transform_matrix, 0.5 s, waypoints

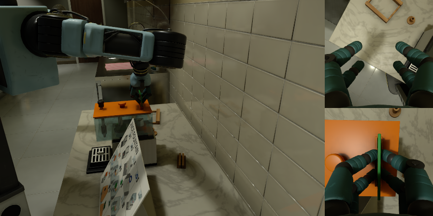R 462 -123 1061, 23 29 -93, 79 -61 0, 0, tips 19 -7 130, 19 8 131, -19 7 131, -19 -8 131. L 473 269 1211, 46 -9 -88, -18 -98 0, 50, tips 18 33 131, 19 -33 131, -19 -33 131, -19 33 131. Base. Camera -259 -845 1423, 71 59 -38, 63 -77 -1
right matrix: 0.570 0.789 0.227 0.462 0.736 -0.614 0.285 -0.123 0.365 0.005 -0.931 1.061; gripper: 0.000; thumb: 0.019 -0.007 0.130; index: 0.019 0.008 0.131; middle: -0.019 0.007 0.131; ring: -0.019 -0.008 0.131
left matrix: 0.869 -0.178 0.462 0.473 -0.156 -0.984 -0.087 0.269 0.470 0.003 -0.883 1.211; gripper: 0.050; thumb: 0.018 0.033 0.131; index: 0.019 -0.033 0.131; middle: -0.019 -0.033 0.131; ring: -0.019 0.033 0.131
base: 0.000 0.000 0.000

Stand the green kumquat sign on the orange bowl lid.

right matrix: 0.570 0.790 0.228 0.462 0.736 -0.614 0.286 -0.123 0.366 0.005 -0.931 1.061; gripper: 0.010; thumb: 0.019 -0.015 0.131; index: 0.019 0.016 0.131; middle: -0.019 0.016 0.131; ring: -0.019 -0.016 0.131
left matrix: 0.869 -0.178 0.462 0.473 -0.156 -0.984 -0.086 0.269 0.470 0.003 -0.883 1.210
